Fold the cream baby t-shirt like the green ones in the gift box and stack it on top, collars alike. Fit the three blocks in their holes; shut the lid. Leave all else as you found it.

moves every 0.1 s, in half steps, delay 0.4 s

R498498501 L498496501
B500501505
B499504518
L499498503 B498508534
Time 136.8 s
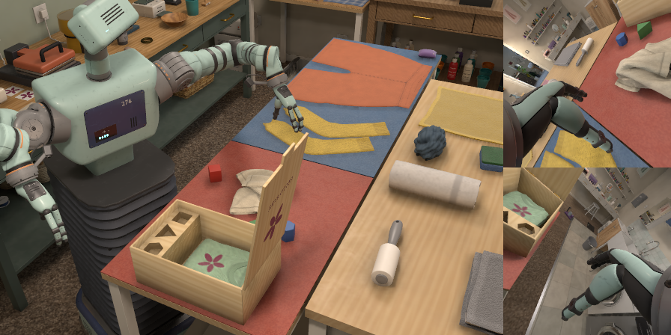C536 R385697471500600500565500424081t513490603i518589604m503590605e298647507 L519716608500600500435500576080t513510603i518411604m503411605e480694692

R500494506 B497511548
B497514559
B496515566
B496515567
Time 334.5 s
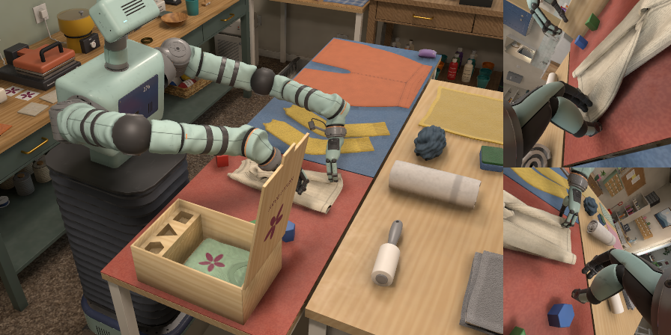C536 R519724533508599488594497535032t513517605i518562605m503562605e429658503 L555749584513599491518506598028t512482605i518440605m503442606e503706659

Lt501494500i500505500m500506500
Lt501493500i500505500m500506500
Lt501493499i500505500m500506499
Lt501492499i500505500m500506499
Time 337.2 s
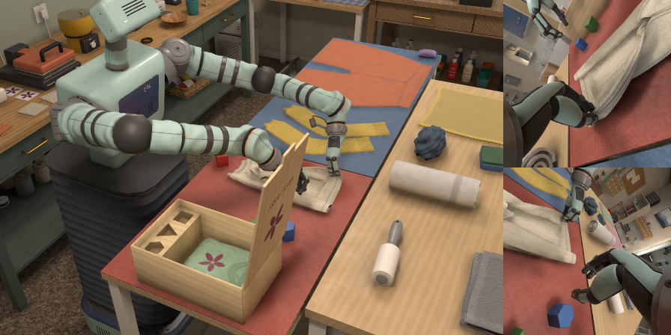C536 R519724533508599488594497535032t513517605i518562605m503562605e428658503 L555745583515599493522504597000t513468605i519458605m502461606e503703658

L490486476508508489500i497508497
L489492474511508490500
L487498475513506491500
L487502475513504491500
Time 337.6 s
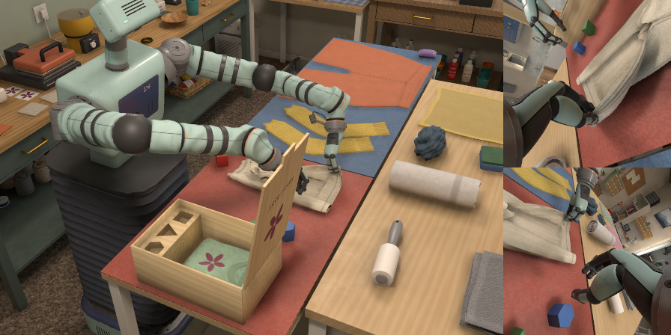C536 R519724533508599488594497535032t513517605i518562605m503562605e429658503 L554741579521598496529498596000t513468605i520459605m503461606e504700655

L487504475512504489500
L489506479512502489500
L489506483511502492500
L490508485510502493500
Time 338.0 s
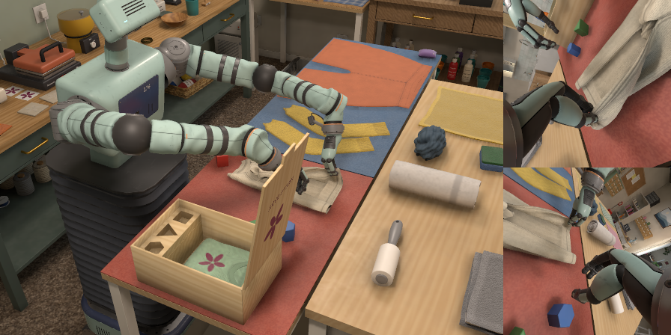C536 R519724533508599488594497535032t513517605i518562605m503562605e429658503 L552740574528596503534487593000t512468605i518458605m503461606e504698649

L492510489510500493500
L493512490508500494500
L492510493506500495500
hold
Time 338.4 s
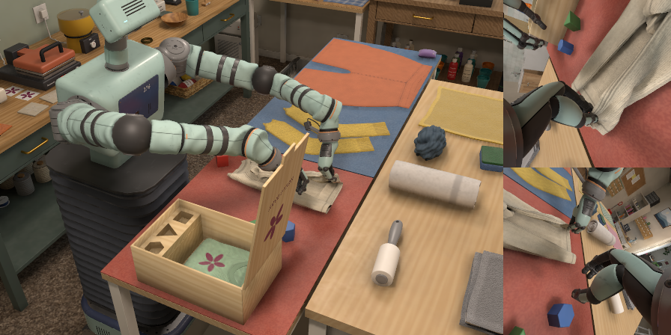C536 R519724533508599488594497535032t513517605i518562605m503562605e428658503 L551742570535593511534477591000t512468605i518458605m503461606e504698644

hold
hold
hold
L496500497
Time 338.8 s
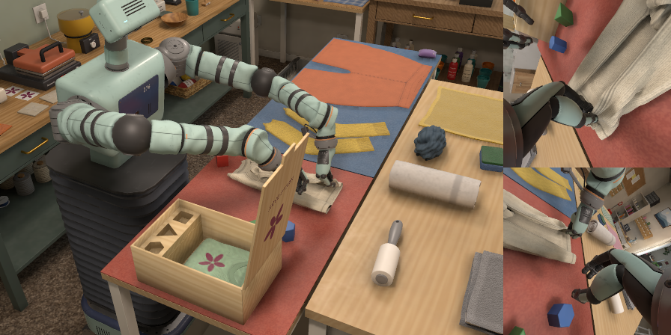C536 R519724533508599488594497535032t513517605i518562605m503562605e429658503 L550745568539591516533470590000t512468605i518458605m503461606e503698642

L495502494502500499500
L492502493504500498500
L492502493504500498500
L495502494
L495500494502498499500
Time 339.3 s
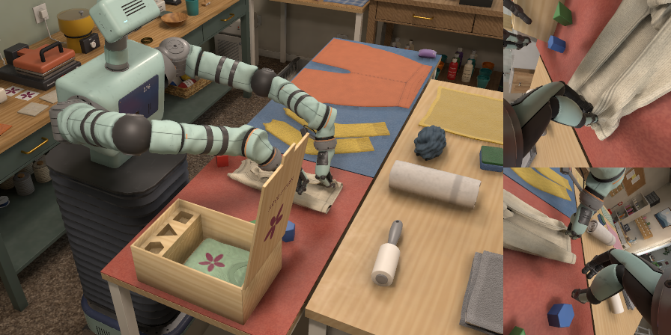C536 R519724533508599488594497535032t513517605i518562605m503562605e428658503 L550745567539591516533470589000t512468605i518458605m503461606e503698641

hold
L496498500
hold
hold
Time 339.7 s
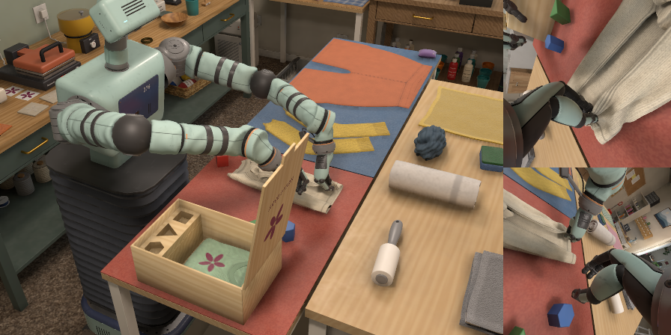C536 R519724533508599488594496535032t513517605i518562605m503562605e429658503 L549746565540590518533468589000t512468605i518458605m503461606e502698638

hold
hold
L497496504
hold
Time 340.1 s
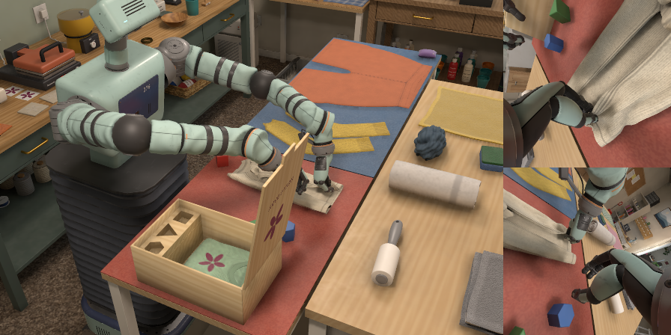C536 R519724533508599488594496535032t513517605i518562605m503562605e428658503 L548747565540590519532467589000t512468605i518458605m503461606e502698638

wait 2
Lt501491497i499506498m501502498
Lt501500499i500496501m500492500
Lt500510499i500485500m500484500
Lt500514499i500482500m500482500
Lt500514500i500483499m500487499
Lt500508500i500490499m500491499
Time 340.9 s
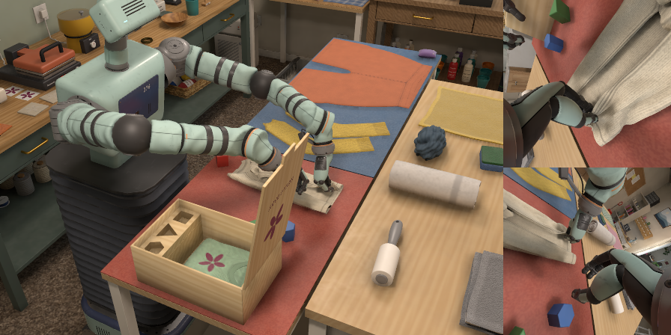C536 R519724533508599488594496535032t513517605i518562605m503562605e428658503 L548747565540590519532467589000t512468605i518458606m504459606e502698639

hold
Li500499500
hold
hold
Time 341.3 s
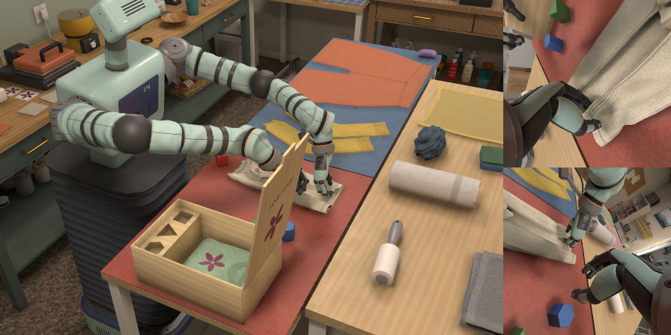C536 R519724533508599488594496535032t513517605i518562605m503562605e428658503 L548747565540590519532467589028t512482604i518440605m503442605e502698638

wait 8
L496488502498498501500
L496480502495496503500
L497474504494494505500
L497472504492492506500
L497470504490492507500
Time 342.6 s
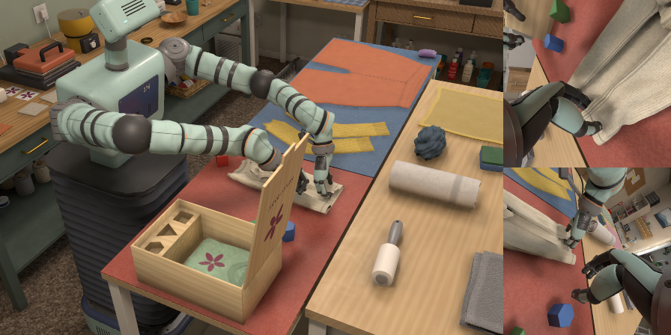C536 R519724533508599488594497535032t513517605i518562605m503562605e429658503 L548747565539590519532467589030t513483604i518439605m503439605e502698639

L497470504492492506500
L496474502493494504500
L496478502493496504500
hold
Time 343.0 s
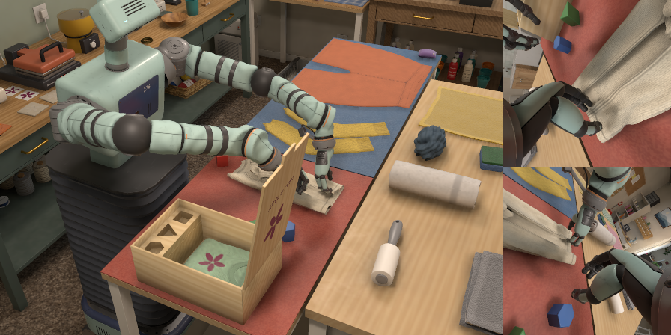C536 R519724533508599488594496535032t513517605i518562605m503562605e428658503 L548742565535592516528474592030t513483604i518439605m503439605e503696641

L496494502498498501500
hold
L498496501
hold
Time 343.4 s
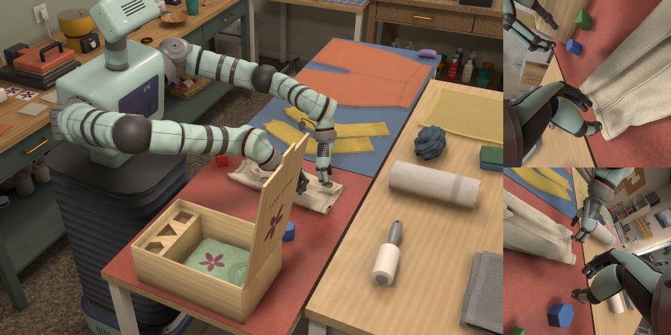C536 R519724533508599488594496535032t513517605i518562605m503562605e428658503 L548737566531594512525480595030t513483604i518439605m503439605e504695643

R498496501t500497500i500502500m500503500 Lt500503500i500497500m500497500
R505498504502502499500i500503500 L499496503501496502500i500496500m500496500
R509498509503506501500 L500496504499490503500t500503500
R515500510501508502500 L502498504497484504500
R517500511501508502500 L503498505496482505500
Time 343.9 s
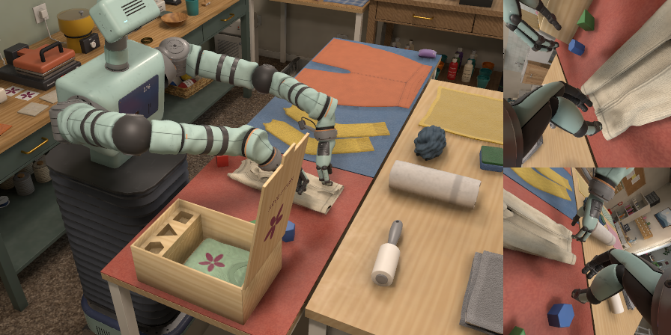C536 R519724533508599488594497535032t513517605i518562605m503562605e429658503 L548737566531594512525480595030t513483604i518439605m503439605e504695643

R519502515503508501500 L505496504496480505500
R521504514503510501500 L505494504497478506500
R523506513503512501500 L505496504497476506500
R524508515503512501500 L505496504497476506500
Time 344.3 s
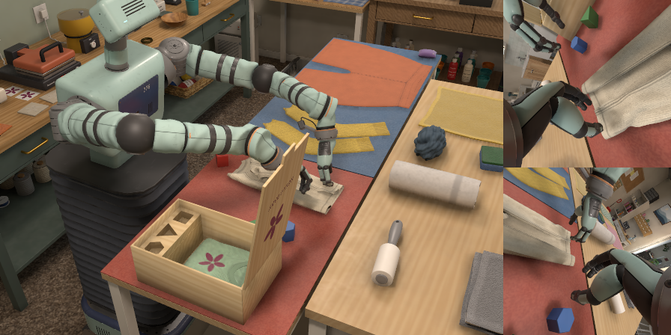C536 R522724534507599489595497530038t513514605i518565605m503564605e432658506 L549737566527595514517481597037t512485604i518435605m503436605e504695644

R526512516504512500500 L507496505495474507500
R526512516504512500500 L507496505495472507500
R525514514503512501500 L505496504495472507500
R524516515504514503500 L505496502495472507500
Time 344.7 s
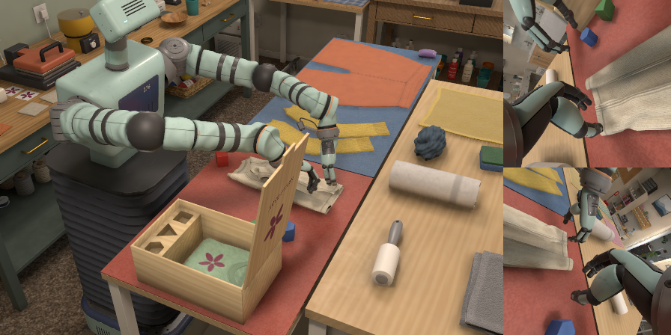C536 R527726537504599491597498523038t513514605i518565605m503564605e437661512 L550737567520597515501485599037t512485604i518435605m503435605e504695644

R524516515505514502500 L505496502495472507500
R523514513503514501500 L505496504495472507500
R520516512503512501500 L505498504495474507500
R518518513504510503500 L504500503497476506500e500494496
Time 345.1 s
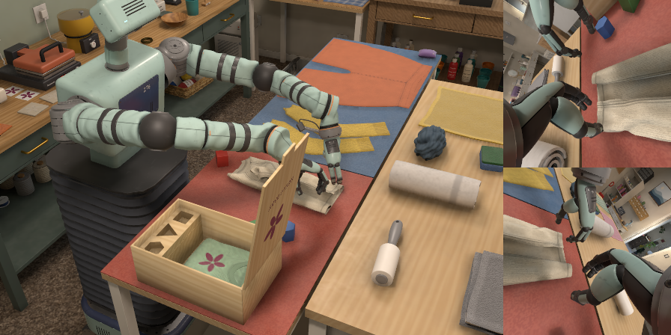C536 R533730541502600494599499513038t513514605i518565605m503564605e442666519 L552737568511598514481488597037t512485604i518435605m503435605e504695645

R517518511504510503500 L503504501496476505500
R515518510504508503500 L503508501495478503500
R514518509501506502500 L503512501495482503500
R511516508501506502500 L503512501495484503500
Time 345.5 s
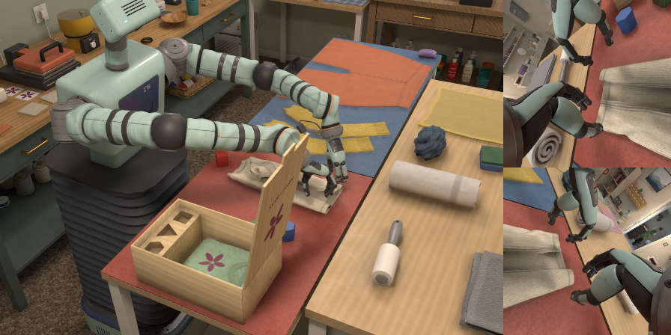C536 R539734544500600497600501504038t513514605i518565605m503564605e447672526 L553737568502599512462490592037t512485604i518435605m503435605e505694646

R507516505503506501500 L500510500495486503500
R505512504503506501500 L498508501496490502500
L498504501498494501500
R494498501
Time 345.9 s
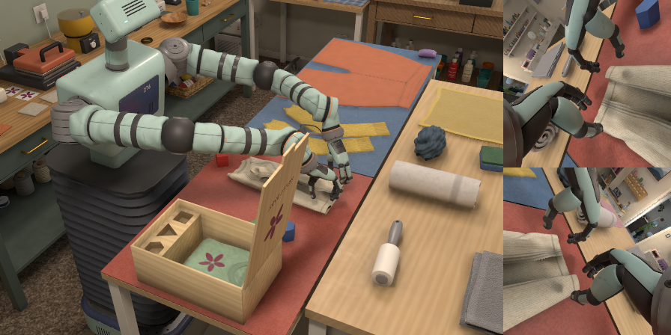C536 R543739546497600499600503498038t513514605i518565605m503564605e450679534 L555740568498600508448492585037t512485604i518435605m503435605e505695647

hold
hold
hold
hold
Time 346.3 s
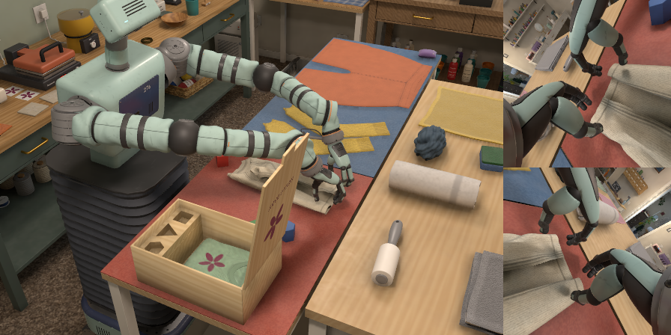C536 R545742547496600501600504495038t513514605i518565605m503564605e451683538 L555742568496600506443493582037t512486604i518435605m503435605e504696647

R491496500
R488494499 L495496498
R490494498
hold
hold
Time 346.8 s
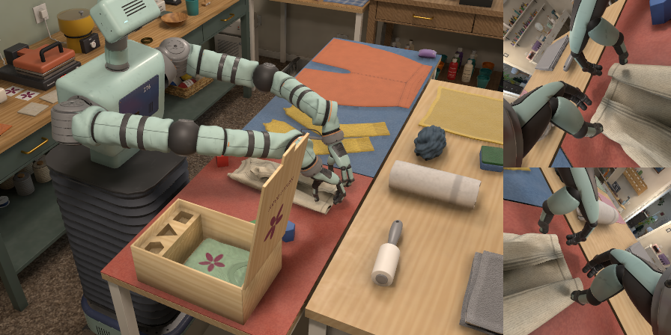C536 R545742547496600501600504495038t513514605i518565605m503564605e451682538 L555742568496600506443493582037t512485604i518435605m503435605e504696647

R494502501 L498500501
R494508501 L498506501
R494512501 L497512499
R493516499 L496516500
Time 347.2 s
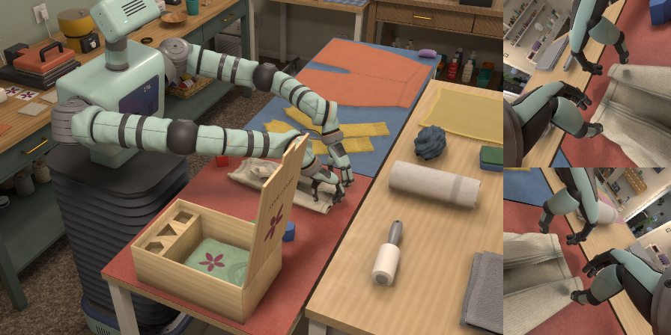C536 R544741546496600501600504495038t513514605i518565605m503564605e450682537 L555742568496600506443493582037t512485604i518435605m503435605e504696647

R493518499 L496516500
R491516500 L497516499
R492512502 L497514499
R494510501 L496508500
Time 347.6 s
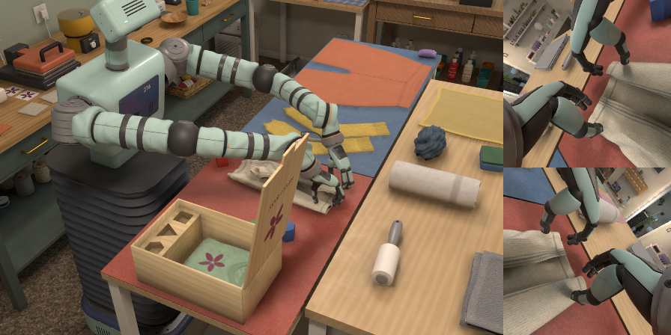C536 R544745547496600501600504495038t513514605i518565605m503564605e451684538 L555745568496600506443493582037t512485604i518435605m503435605e504698647

L496502502
hold
R493498499
hold
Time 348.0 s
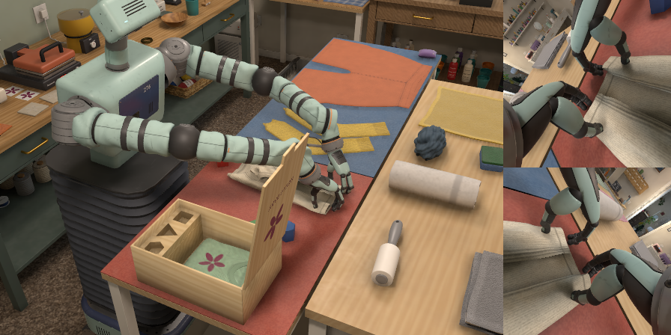C536 R544749547496600501600504495038t513514605i518565605m503564605e451687539 L555749568496600506443493582037t512486604i518435605m503435605e504700646

Li500501500
hold
R493500499
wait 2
R496500500t500503500i500497500m500497500 Lt500497500i500503500m500503500
Rt500505500i500495500m500495500 Lt500495500i500505500m500505500
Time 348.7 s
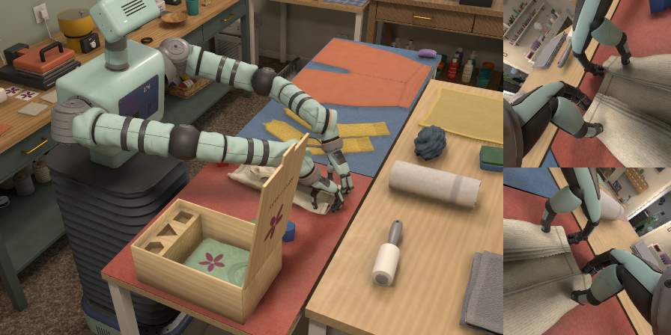C536 R544749547496600501600504495038t513514605i518565605m503564605e451687539 L555749568496600506443493582038t512486604i518435605m503435605e504700646

Rm500495500
Rt500505500i500495500m500495500 L497500499t500496500i500505500m500505500
Rt500505500i500495500m500495500 Lt500496500i500505500m500505500
Rt500505500i500495500m500495500 Li500505500m500505500
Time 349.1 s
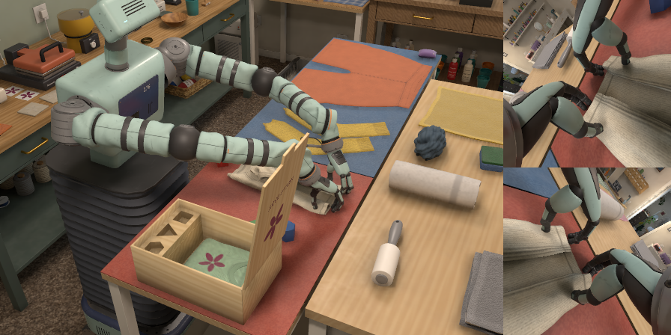C536 R544749547496600501600504495036t513515605i518564605m503563605e451688540 L555749568496600506443493582036t513485604i518436605m503437605e504700646

Rt500506500i500495500m500495500 Lt500496500i500505500m500505500
Rt500506500i500495500m500495500 Lt500496500i500505500m500505500
Rt500507500i500495500m500495500 Lt500495500i500505500m500505500
Rt500507500i500495500m500495500 Lt500495500i500506500m500505500
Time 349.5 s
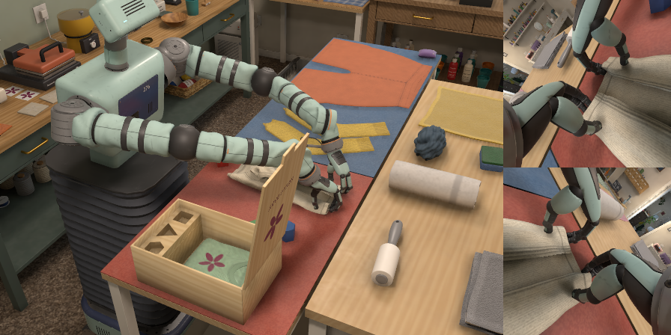C536 R544749547496600500600505495027t513518605i518557605m503557605e451688540 L555749568496600506443493582026t512481604i518441605m503443605e503700646

Rt500508499i500495500m500495500 Lt500495500i500506500m500505500
Rt500509499i500495500m500494500 Lt500495500i500506500m500505500
Rt500509499i500494500m500494500 Lt500494500i500506500m500505500
Ri500494500m500494500 Lt500494500i500507500m500505500
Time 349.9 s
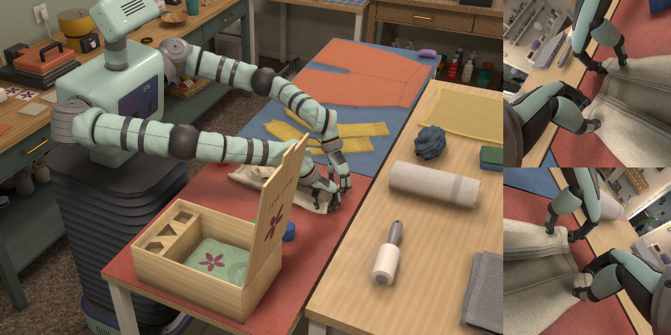C536 R544749547496600500600505494018t512521605i518552605m503551605e451688540 L555749568496600506443493582017t513477605i518446606m503448605e503700646

Rt500502499i500494499m500494499 Lt500493499i500507499m500506499
Ri500493498m500493499 Lt500492499i500508498m500506499
Rt501504499i500496499m500497499 Lt500496499i500508498m500506500
Rt501511497i499495498m501497498 Lt500493498i499504499m501502499
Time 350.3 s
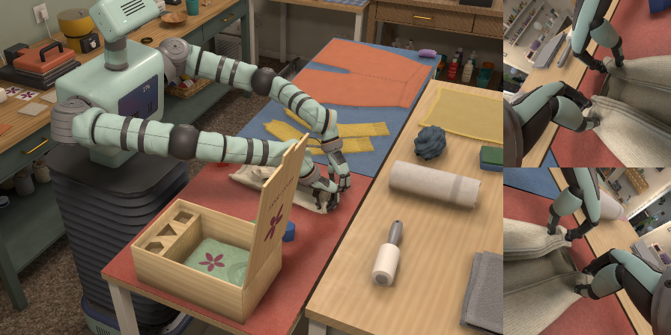C536 R544749547496600500600504494006t512527605i518546606m503546606e451688540 L555749568496600506443493582008t513474605i518452606m503454606e503700646

Rt502518494i498492496m501496496 Lt501485495i498508497m501504497
Rt502523492i498489495m501494496 Lt502478492i498512495m501506496
Rt502521492 Lt502476491i498514494m500508496
hold
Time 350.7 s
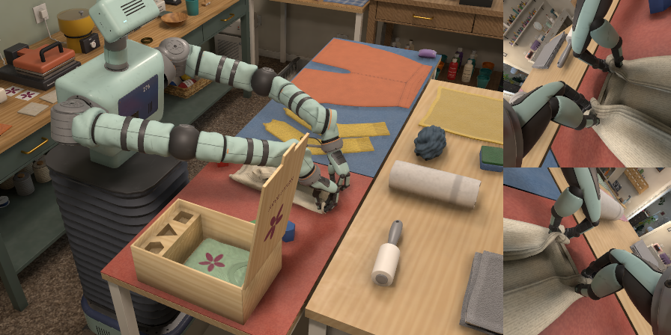C536 R544749547496600500600504494002t512527605i519542605m503542606e451688540 L555749568496600506443493582003t513473606i519457606m503458607e503700646

Lt502476491m501508496
Lt502475491
hold
Lm501508496
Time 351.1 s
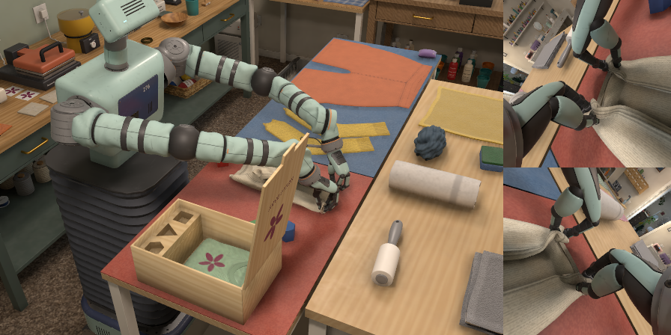C536 R544749547496600500600504495000t512530604i517542605m504542605e451688540 L555749568496600506443493582001t513472605i520459605m502458606e503700646

Ri500488494
hold
Lm500509495
hold
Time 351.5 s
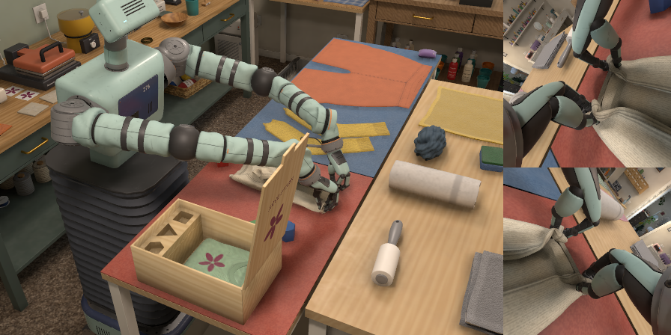C536 R544749547496600500600504495000t512530604i516542605m504542605e451688540 L555749568496600506443493582001t514472606i521459605m504458606e503700646

hold
Lt502474490i495513494
hold
hold
Li498515493
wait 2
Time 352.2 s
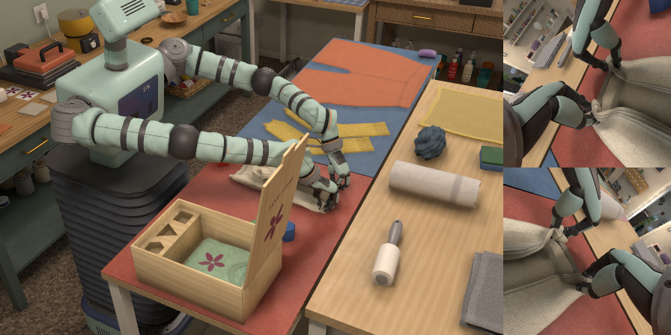C536 R544749547496600500600504495000t512530604i516542605m504542605e451688540 L555749568496600506443493582000t513472606i519459605m501459606e503700646

R494494501 L497496504499500498500
R492486502499498498500 L496488505
R490476503499498494500e496468475 L493478504496500497500
R487466505501498493500e495460473 L488468504494500497500
R482460505501498493500 L486462507493500495500
R480462506501498493500 L484462508493502495500
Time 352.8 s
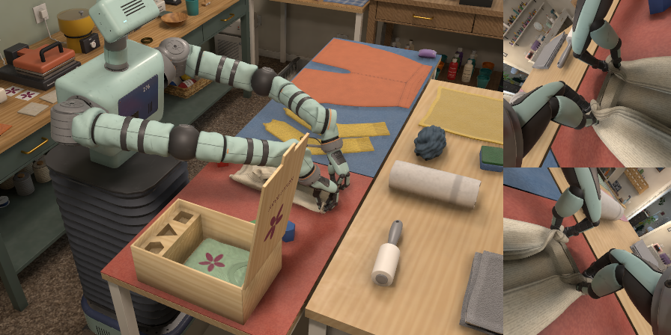C536 R544748547496600500600504495000t512530604i516542605m504542605e450686537 L555748568496600506443493582000t512472606i518459605m501459606e504699647

R481462507499498494500 L484464508493502495500
R481466507499498494500 L484468508493502495500
R483472507501498493500 L486472507493502495500
R485476506502498495500 L486476507494502497500
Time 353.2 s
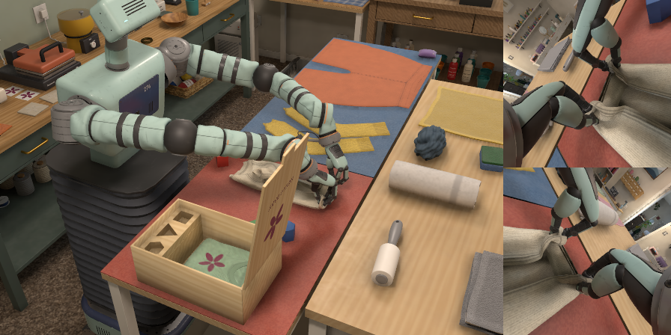C536 R542742548501600500600499496000t512530604i516542605m504542605e449675531 L553742569500600501443499582000t512472606i518458605m501459606e505698653

R488482504 L489484506
R492490502 L494492501
hold
hold
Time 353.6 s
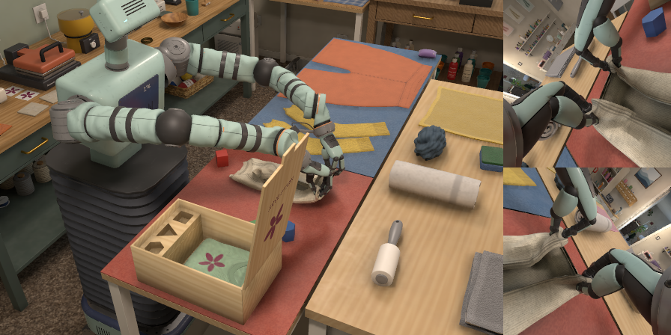C536 R539736549506600500600494498000t512530604i516542605m504542605e446667527 L551736571504600496444506583000t512471606i518458605m501459606e505696660

hold
R496498500499500498500
hold
R498498501
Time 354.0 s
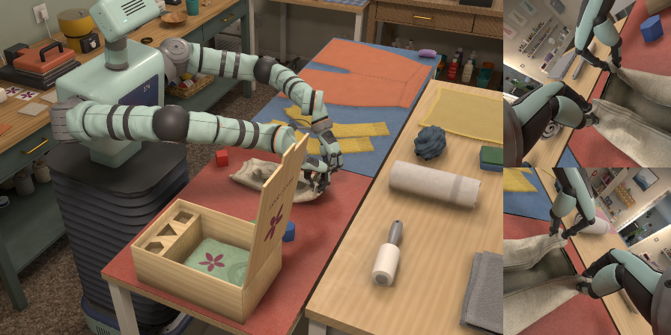C536 R539734550507600500600493498000t512530604i516542605m504542605e446666527 L550735571504600495444506583000t512471606i518458605m501459606e505696660

hold
hold
R494494501 L496494500499500498500
R488484504 L490484503
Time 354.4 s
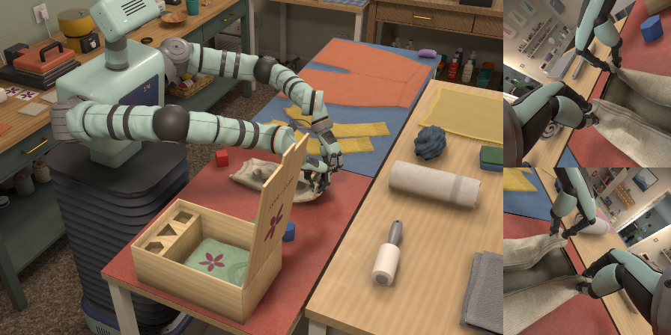C536 R539734550507600500600493498000t512530604i516542605m504542605e446666527 L550735571504600495444506583000t512471606i518458605m501459606e505696660

R483474507501500497500 L486474507497500499500
R478466509500498496500e490468494 L481466510496500497500
R474462511500498496500e487460496 L475462513496500497500
R470460516500498496500 L472460515496502497500
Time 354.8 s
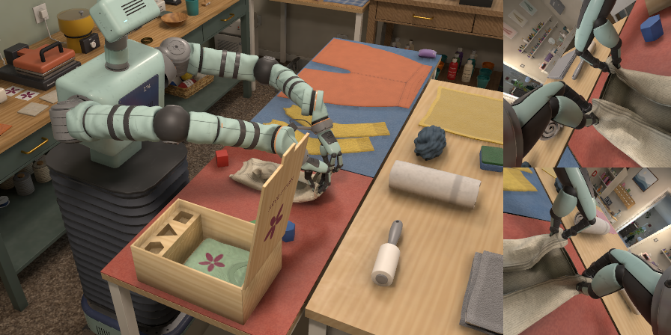C536 R539734550507600500600493498000t512530604i516542605m504542605e446665527 L550734571504600494444507583000t512471606i518458605m501459606e505696661

R466460518500500496500 L471460518496502497500
R463464519500500496500 L465462520496502497500
R459466521500498496500 L460466523496502497500
R455468526500496500500 L457468525500504500500
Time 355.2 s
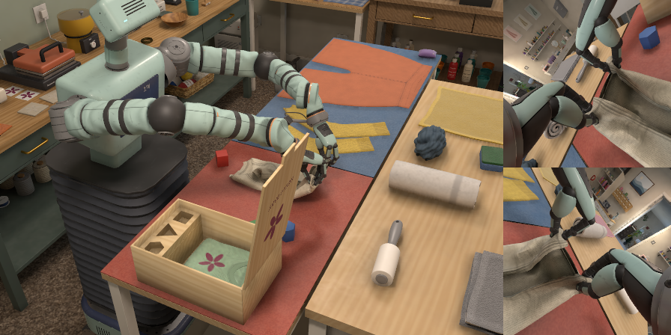C536 R535727552510599500599490499000t512530604i516542605m504542605e443655525 L546727574506599492445510583000t512471606i518458605m501459606e505693667

R448472530500496504500e481462503 L450470526502506504500
R442474532500494504500 L446474530505508504500
R439478534501494506500 L441478533506508503500
R439486534499496507500 L439484534505508504500
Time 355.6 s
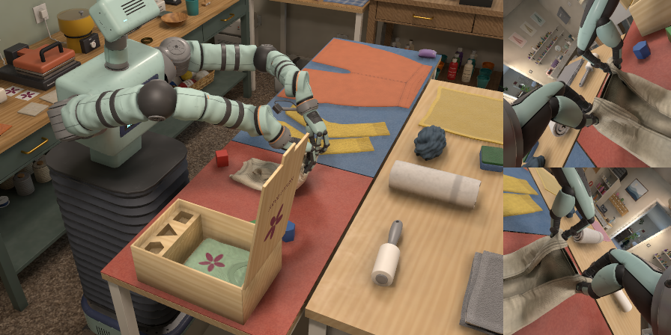C536 R527720557514599500599486500000t512530604i516542605m504542605e438645524 L539720578508599489446514583000t512471606i518458605m501459606e504689675

R438494537499494507500 L439492534505508506500
R438500537500494509500 L441500533506508508500
R439504534501494511500 L441506533507510510500
R441510533498494510500e494484514 L442510532507510510500
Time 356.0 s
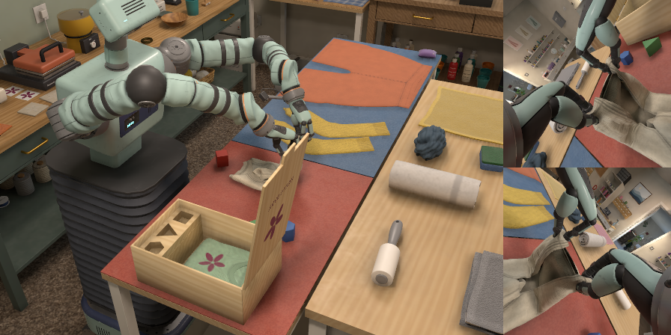C536 R515715564510599500599490504000t512530604i516542605m504542605e433637525 L527715585506599492451510586000t512471606i518458605m501459606e502685683

R444512531498494510500e498486517 L446512530506510511500
R450516529499496512500e503494514 L451514528506510512500
R455518526501496511500e505498513 L457518525508508511500
R460524523498496510500e509504513 L461524520509508509500
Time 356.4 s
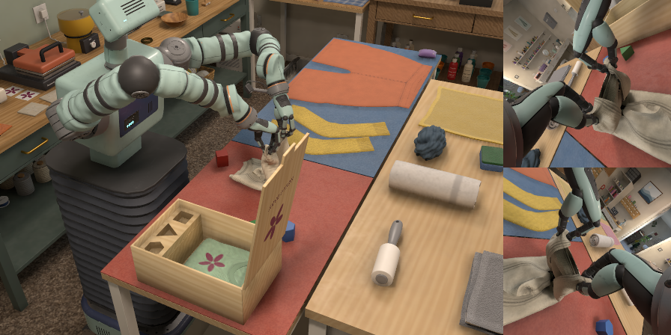C536 R502716572504600500600496508000t512530604i516542605m504542605e431633527 L514716593500600496456504590000t512471606i518458605m501459606e499682690

R464528521498496510500e513510511 L465526519506508508500
R469530518500496509500e515512510 L470528516506508508500
R472528515500496509500 L473528514506506508500
R475526513499496507500 L477524512505506506500m503508496
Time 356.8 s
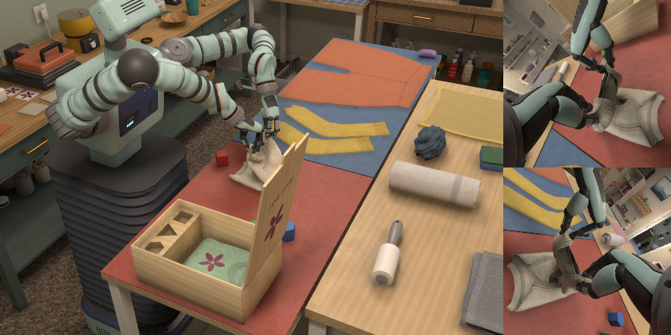C536 R491720579497600500599503512000t512530604i516542605m504542605e431631530 L504721599492600501462496592000t512471606i518458605m501459606e497682695

R481522510498498505500 L481522510505504506500
R488512504 L487512505
R494502501501500502500
hold
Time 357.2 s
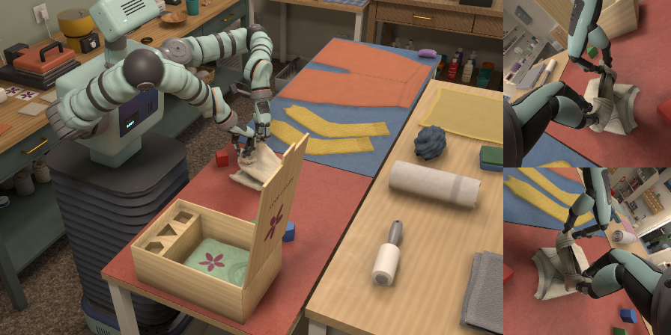C536 R485727583490599499598510515000t512530604i516542605m504542605e434634532 L498727603487599506467490594000t512471606i518458605m501459606e496683697

hold
hold
hold
R499498498
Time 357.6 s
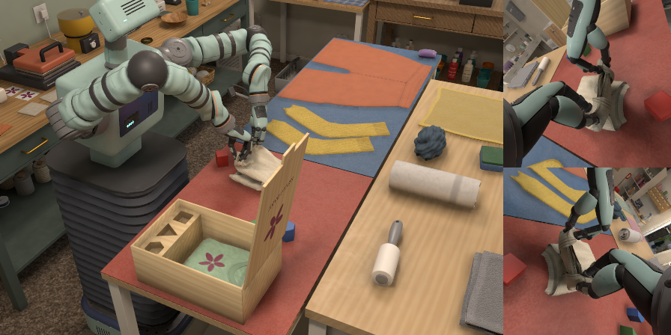C536 R483730584488599498598512515000t512530604i516542605m504542605e435634533 L496730604485598508469488594001t513471606i518458605m506458606e496684697

hold
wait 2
R496502497501500493500 L497502499495500498500
R496508497502500486500 L496508502487500496500
R495514498501500481500 L495512503483500493500
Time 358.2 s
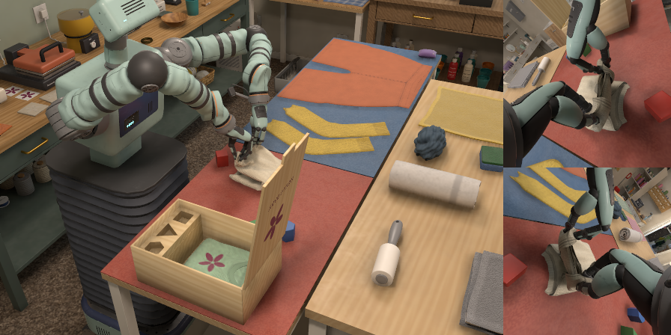C536 R484730584488599498598512515000t512530604i516542605m504542605e435635533 L496730604485598508468488594001t513471606i518458605m506458606e496684697

R492516497502502478500 L495516503480500492500
R492520497505502475500 L496520502476498492500
R493522499506502472500 L496522502473498492500
R495524498503502471500 L496524502475498491500
